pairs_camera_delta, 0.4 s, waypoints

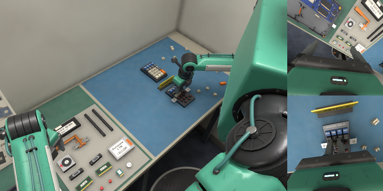R 185 -29 1220, -12 59 79, 73 -49 48, 14. L -289 210 703, -5 65 76, 39 -69 62, 110. Base. Camera 943, 6 -65 -76

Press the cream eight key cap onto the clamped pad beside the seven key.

R: position x=+0 y=+1 z=+1 rotation rx=-0.1 ry=+0.1 rz=+0.2 grip=+15 | L: position x=+0 y=+0 z=+0 rotation rx=+0.0 ry=+0.0 rz=+0.0 | base forward=+0 left=+0 turn_left=+0.0
